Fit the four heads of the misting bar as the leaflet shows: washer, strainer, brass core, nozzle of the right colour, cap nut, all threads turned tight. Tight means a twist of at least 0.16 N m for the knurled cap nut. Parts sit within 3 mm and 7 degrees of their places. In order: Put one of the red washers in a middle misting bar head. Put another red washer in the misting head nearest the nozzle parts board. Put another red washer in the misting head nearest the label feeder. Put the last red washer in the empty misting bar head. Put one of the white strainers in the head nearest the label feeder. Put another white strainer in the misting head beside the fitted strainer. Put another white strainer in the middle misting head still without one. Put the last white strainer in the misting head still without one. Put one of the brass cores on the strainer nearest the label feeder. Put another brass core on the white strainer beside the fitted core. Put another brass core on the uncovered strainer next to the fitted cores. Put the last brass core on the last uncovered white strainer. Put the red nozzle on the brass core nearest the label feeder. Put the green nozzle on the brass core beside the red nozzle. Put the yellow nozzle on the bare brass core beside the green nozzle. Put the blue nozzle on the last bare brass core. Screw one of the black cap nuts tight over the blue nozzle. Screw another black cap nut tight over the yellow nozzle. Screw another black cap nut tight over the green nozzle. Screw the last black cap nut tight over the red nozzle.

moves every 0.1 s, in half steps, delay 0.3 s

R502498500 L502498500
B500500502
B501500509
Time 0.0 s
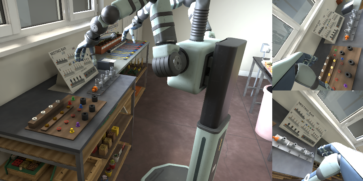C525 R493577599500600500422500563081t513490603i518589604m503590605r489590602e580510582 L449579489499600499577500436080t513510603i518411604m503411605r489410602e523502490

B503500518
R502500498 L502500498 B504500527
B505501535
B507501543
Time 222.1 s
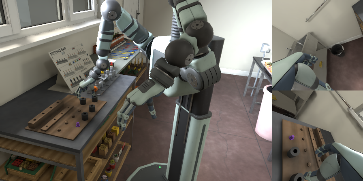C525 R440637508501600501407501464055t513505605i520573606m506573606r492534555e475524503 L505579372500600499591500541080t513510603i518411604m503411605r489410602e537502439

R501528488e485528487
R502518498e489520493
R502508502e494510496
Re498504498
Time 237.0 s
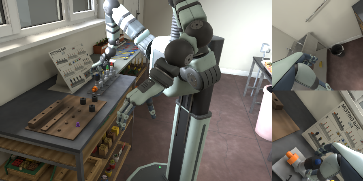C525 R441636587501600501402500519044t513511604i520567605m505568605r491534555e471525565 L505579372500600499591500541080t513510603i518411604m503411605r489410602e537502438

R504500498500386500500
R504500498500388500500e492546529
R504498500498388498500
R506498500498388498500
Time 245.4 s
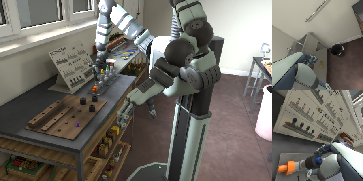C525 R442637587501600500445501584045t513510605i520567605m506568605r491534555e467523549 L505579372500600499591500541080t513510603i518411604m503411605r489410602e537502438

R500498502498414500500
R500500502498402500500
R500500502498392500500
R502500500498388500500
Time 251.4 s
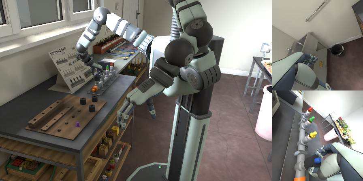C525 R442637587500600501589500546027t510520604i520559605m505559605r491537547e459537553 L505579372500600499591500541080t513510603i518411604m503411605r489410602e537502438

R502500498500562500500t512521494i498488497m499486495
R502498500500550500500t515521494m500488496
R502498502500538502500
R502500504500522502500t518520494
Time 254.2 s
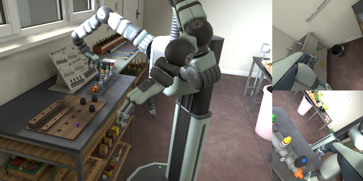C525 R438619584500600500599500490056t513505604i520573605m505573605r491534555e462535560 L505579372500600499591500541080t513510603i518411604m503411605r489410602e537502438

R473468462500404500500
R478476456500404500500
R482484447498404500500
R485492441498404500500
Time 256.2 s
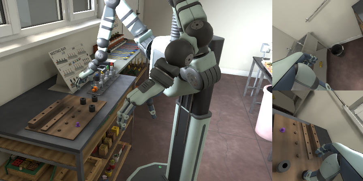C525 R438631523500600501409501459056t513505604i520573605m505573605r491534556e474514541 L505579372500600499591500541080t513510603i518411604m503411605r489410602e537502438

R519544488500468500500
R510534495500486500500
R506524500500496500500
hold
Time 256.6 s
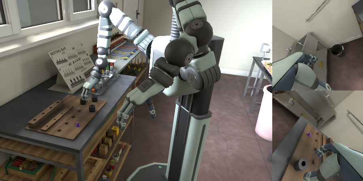C525 R445643518500600500437500422056t513505604i520573605m505573605r491534556e465528555 L505579372500600499591500541080t513510603i518411604m503411605r489410602e537502438

R502502500
hold
hold
R502508500t500502500i500498500m500499500
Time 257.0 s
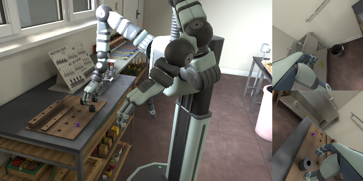C525 R445647518500600500440500420056t513505604i520573605m505573605r491534556e462533556 L505579372500600499591500541080t513510603i518411604m503411605r489410602e537502438

R500520500t500505500i500495500m500495500
R500528500t500505500i500494500
R500530500t500505500i500495500m500495500
R502522500t500505500i500495500m500495500
R502512500i500495500m500495500
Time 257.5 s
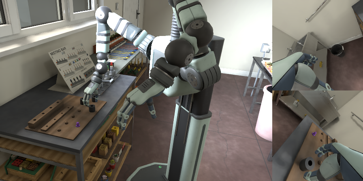C525 R445649518500600500440500420053t513506604i520571605m505572605r491534556e460536556 L505579372500600499591500541080t513510603i518411604m503411605r489410602e537502438

R502504500t500504500i500495500m500495500
Rt500504500i500495500m500495500
Rt500504500i500495500m500495500
Rt500504500i500495500m500495500
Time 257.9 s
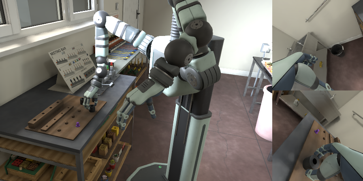C525 R445655518500600500440500420040t513512604i520565605m505565605r491534556e458541556 L505579372500600499591500541080t513510603i518411604m503411605r489410602e537502438

Rt500504500i500498500m500495500
Rt500499500i500501500m500495500
R502500500t500501500i499499500m499500500
Rt500507499i499495499m500498499r500500499
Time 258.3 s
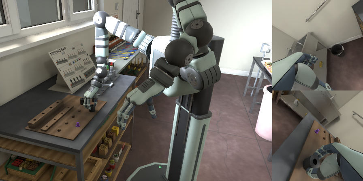C525 R445655518500600500440500420031t513516605i520560605m505559605r491534556e458541556 L505579372500600499591500541080t513510603i518411604m503411605r489410602e537502438

R502498500t501513498i499493499m500497499r500500497
R502488500t500510498i500495499
R502474500500498500500t501511498m500496499
R502452500i499494498r500500498
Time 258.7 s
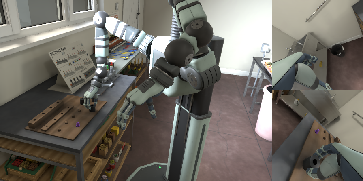C525 R445655518500600500440500420029t513516605i520559605m505557605r491534555e458541556 L505579372500600499591500541080t513510603i518411604m503411605r489410602e537502438

R500432500500494500500r500500498
R494418498500476500500m500495498r500500498
R484410501500452500500t501511498i499494499r500500498
R474414504500430500500t501512498r500500498
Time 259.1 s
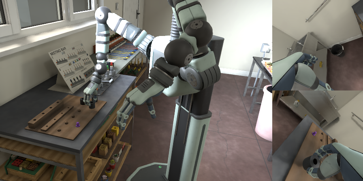C525 R445647518500600500442500419028t513517604i520559605m505557605r491534552e460535556 L505579372500600499591500541080t513510603i518411604m503411605r489410602e537502438

R466422505498416500500t501513497i499493499m500495498r500501498
R458434505500408498500t501514497i499492498m500494498r500501498
R450446506500406498500r500501498
R446458504500406500500
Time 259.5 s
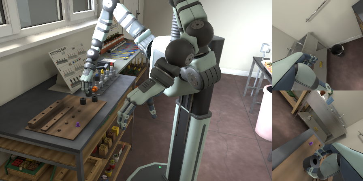C525 R440628518500600500479500402028t513517604i520559605m505557605r491534550e471521554 L505579372500600499591500541080t513510603i518411604m503411605r489410602e537502438

R448468502500408500500r500501499
R456480501500410498500
R462492501500414500500
R472502500500422500500
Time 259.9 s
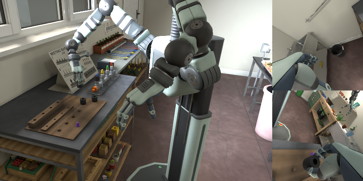C525 R429617519499600500549500413028t513517604i520558605m505557605r491535548e466524551 L505579372500600499591500541080t513510603i518411604m503411605r489410602e537502438

R482508497500434500500
R490512497500448500500
R494516496502458500500
R498516498502474500500
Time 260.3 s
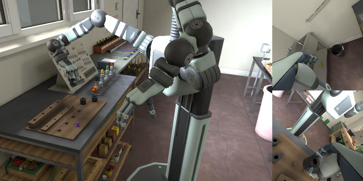C525 R420616519500600500591500458028t512517604i520558605m505557605r491536547e456538546 L505579372500600499591500541080t513510603i518411604m503411605r489410602e537502439

R500514498500488502500
R502508500
hold
hold
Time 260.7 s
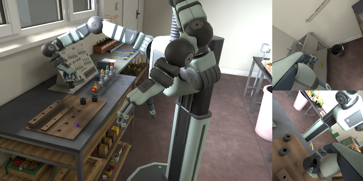C525 R418620518500600500599500484028t512517604i520558605m505557605r491536547e453546540 L505579372500600499591500541080t513510603i518411604m503411605r489410602e537502439

hold
B499497497
B494490485
B487479468
B481469453
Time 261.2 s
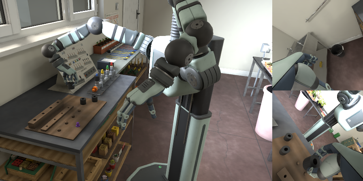C525 R418621518500600500599500485028t512517604i520558605m505557605r491536547e453547539 L505579372500600499591500541080t513510603i518411604m503411605r489410602e537502439

B477462442
B473458435
B473457434
Rt502514497 B474459438
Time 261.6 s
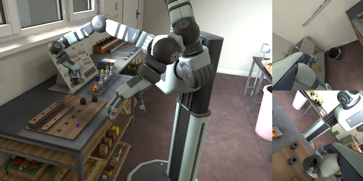C525 R422620539500600501597500476028t512517604i520558605m505557605r491536547e458546558 L496579386500600500594500533080t513510603i518411604m503411605r489410602e533502451

B477465445
B483473457
B489482472
R499498492 B496493489
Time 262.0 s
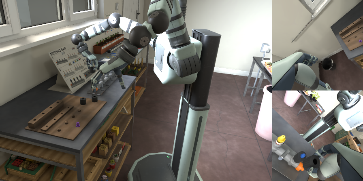C525 R438621589500600500590500457028t513517604i520558605m505557605r491536547e476546599 L479578425500600499599500514080t513510603i518411604m503411605r489410602e529502479

hold
hold
hold
hold
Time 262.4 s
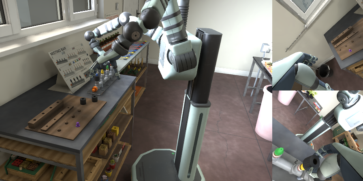C525 R449621610500600500586500449028t513517604i520559605m505557605r491536547e488547616 L475578443500600499600500504080t513510603i518411604m503411605r489410602e528502491

hold
hold
hold
hold
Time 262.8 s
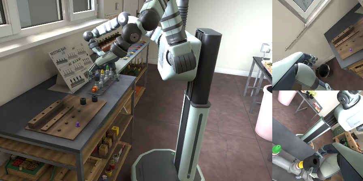C525 R448621608500600500586500450028t513517604i520559605m505557605r491536547e487547615 L474579441500600499600500505080t513510603i518411604m503411605r489410602e529502491

hold
R506508496
R507520493
R506530496
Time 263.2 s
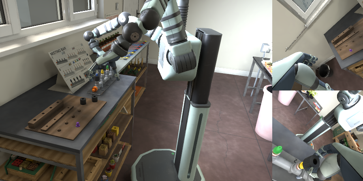C525 R448621609500600500586500449028t513517604i520559605m505557605r491536547e487547616 L474579441500600499600500505080t513510603i518411604m503411605r489410602e529502491

R504534498
R502534498
R502530498
R504528500
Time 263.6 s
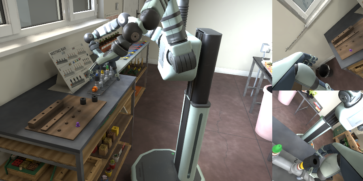C525 R448625608500600500586500449028t513517604i520559605m505557605r491536547e486548614 L475579441500600499600500505080t513510603i518411604m503411605r489410602e529502491

R504526500
R504520498
R504514498
R502506500
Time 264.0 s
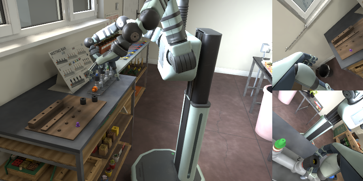C525 R448632608500600500586500449028t513517604i520559605m505557605r491536547e484553613 L474579441500600499600500505080t513510603i518411604m503411605r489410602e529502491

hold
hold
hold
R504504498500528500500
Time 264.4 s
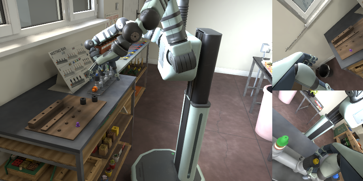C525 R448635608500600500586500450027t513517604i520558605m505556604r491536547e484555613 L475579441500600499600500505080t513510603i518411604m503411605r489410602e529502491

R504504498500558500500
R504502498500582500500
R504502498500600500500
R504502498500608500500t501515497i499494499m499496499
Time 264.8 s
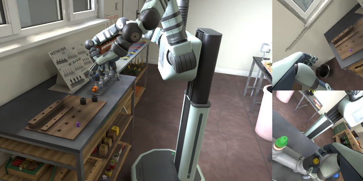C525 R448635608500600501582501442027t513517604i520558605m505556604r491536547e484555614 L474579441500600499600500505080t513510603i518411604m503411605r489410602e528502491

R504502496500610500500
R504502496498610500500
R504502496498610500500
R504502496500612500500e541452517
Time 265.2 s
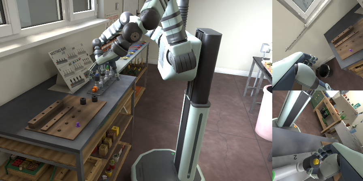C525 R448635608500600501525501403028t512516604i520557605m505556604r491536547e491545622 L474579441500600499600500505080t513510603i518411604m503411605r489410602e529502491

R504502496500610500500t505516497i500496499m500497499
R504502494500608500500
R504502494500608500500
R506502494500604500500t507516497
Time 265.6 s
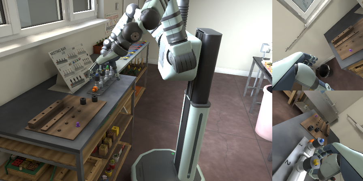C525 R448635608500600501445500417027t510516604i520557605m504556604r491536547e500533626 L475579441500600499600500505080t513510603i518411604m503411605r489410602e528502491

R506502494498598500500e479480439
R503500492498592500500e473488432
R503500492500588500500
R503500492500586500500t508515497i499493499m500494498
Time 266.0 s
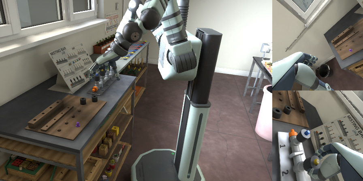C525 R448635609500600501402500482028t510517604i520557605m504557604r491536547e503525620 L475579441500600499600500505080t513510603i518411604m503411605r489410602e528502491

R501500490500592500500
R501500492500598500500
R501500492500602502500
R499500492500606502500
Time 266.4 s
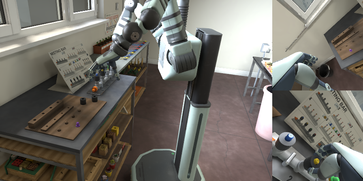C525 R448635609500600500412500548028t511518604i520559605m504558605r491536547e496524603 L474579441500600499600500505080t513510603i518411604m503411605r489410602e528502491

R497500492500610500500
R498500494500610500500
R498500494500610502500t505513497i498490497
R498500494500608502500
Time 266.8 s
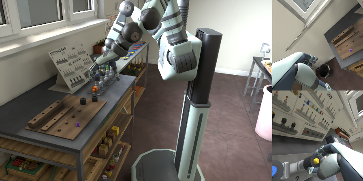C525 R449635609500600500470500595028t512519604i520559606m504558605r491536547e489530589 L475579441500600499600500505080t513510603i518411604m503411605r489410602e528502491

R498500496500592502500
R498498496500572500500
R500498496500542500500
R500498498500514502500
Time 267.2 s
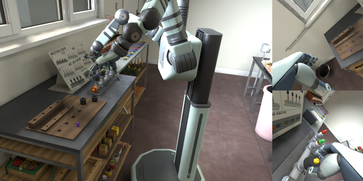C525 R449636608500600500550500586027t513519604i520560605m504558605r491536547e483542586 L475579441500600499600500505080t513510603i518411604m503411605r489410602e528502491

Rt502511498
hold
Rt501509498i499491498m501494498
R498498498500498500500t501504499i500497499m500498499
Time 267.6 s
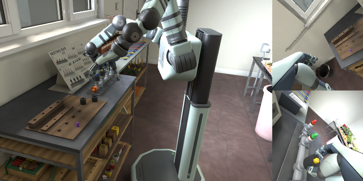C525 R449636608500600501576500565027t514519604i519560605m504558605r491536547e481548585 L474579441500600499600500505080t513510603i518411604m503411605r489410602e529502491

R498498498500496500500t501500500i500501500m500501500
Rt500499500
hold
Rt500498500i499500500m500500499
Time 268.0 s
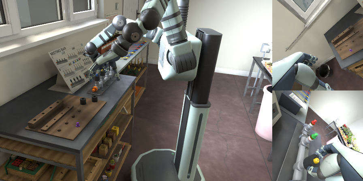C525 R449636608500600501576499565029t514519604i520562605m504559605r491536547e481549585 L475579441500600499600500505080t513510603i518411604m503411605r489410602e529502491

R502500500498498500500t500497500i500501500m500502500
R502500500498494500500t500493500i500505500m500507500r500499502
R502498500500486500500t499494500i501506499m501508500r500499504
R502498500500466502500m501506500r500499504
R502498500500444500500i500501500m501502500r500499505
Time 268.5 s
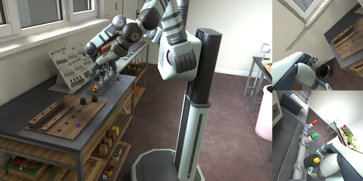C525 R448636608500600500575500566033t514517604i519564606m504561605r491536547e481548585 L474579441500600499600500505080t513510603i518411604m503411605r489410602e529502491

R504498502500420500500r500499504
R504498500498402500500i500498500r500499504
R502498500498398500500i500499500
R502498500500396500500
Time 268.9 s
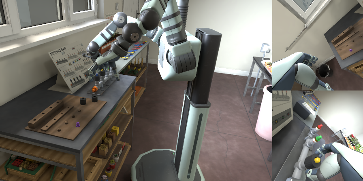C525 R448636608500600500555500583045t513511604i520569605m505568605r491535552e482543585 L474579441500600499600500505080t513510603i518411604m503411605r489410602e529502491

R502500500500394500500
R500500500498394500500
R500498500498398502500
R502498500498400502500
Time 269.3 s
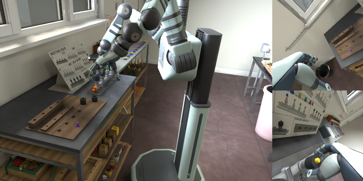C525 R448636608500600501481500598044t513511604i520568605m505568605r491534555e488531587 L475579441500600499600500505080t513510603i518411604m503411605r489410602e529502491

R502498500498404502500e533486588
R500498502500412502500
R500498502500414500500
R500500502500412500500
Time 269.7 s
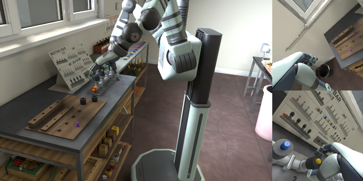C525 R448636608500600500416500555044t513511604i520568605m505568605r491534556e495524600 L474579441500600499600500505080t513510603i518411604m503411605r489410602e529502491

R500500502498408500500
R500498500498400500500
R500498500500394500500
R502500502500394500500
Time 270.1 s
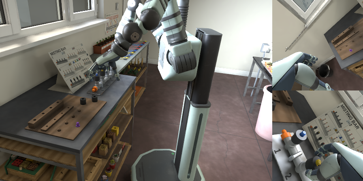C525 R448636608500600501400500491044t513511604i520568605m505568605r491534556e502525619 L475579441500600499600500505080t513510603i518411604m503411605r489410602e529502491

R502500502500394500500
R502498502500394500500
R502498500500394500500
R504498498500394500500
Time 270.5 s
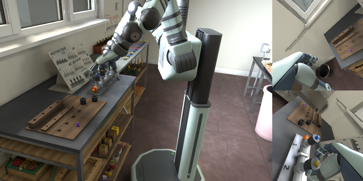C525 R448636608500600500436500423044t513511604i520568605m505568605r491534556e502532626 L474579441500600499600500505080t513510603i518411604m503411605r489410602e529502491

R504500500500394498500
R504500500500394498500
R504498500500400500500
R504498498500414500500
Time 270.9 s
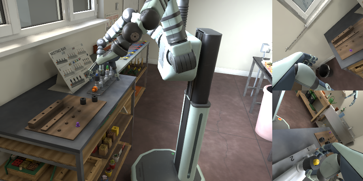C525 R448635608499600500512500401044t513511604i520568605m505568605r491534556e493543623 L474579441500600499600500505080t513510603i518411604m503411605r489410602e529502491

R504498498502434498500
R504498500502464500500
R504498500500490500500
hold
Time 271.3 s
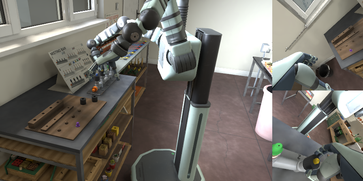C525 R448636608499600500577500436044t513511604i520568605m505568605r491534556e485554616 L474579441500600499600500505080t513510603i518411604m503411605r489410602e529502491

hold
hold
hold
hold
